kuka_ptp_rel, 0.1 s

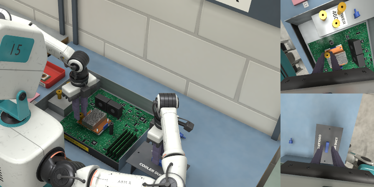R joints 134 71 -116 113 -72 100 -52, 378 -356 81, 0 0 -100, -100 -3 0, 35. L joints 133 10 -118 102 -50 68 152, 385 14 53, 0 0 -100, 98 -17 0, 23. Torso joints 217. Base. Camera -529 -819 1265, 64 40 -66, 58 -81 7

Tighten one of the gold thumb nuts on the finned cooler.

L: PTP_REL {A1 -0.34, A2 0.17, A3 0.35, A4 -0.04, A5 -0.41, A6 0.27, A7 -1.73}
L: GRIP(0.2)
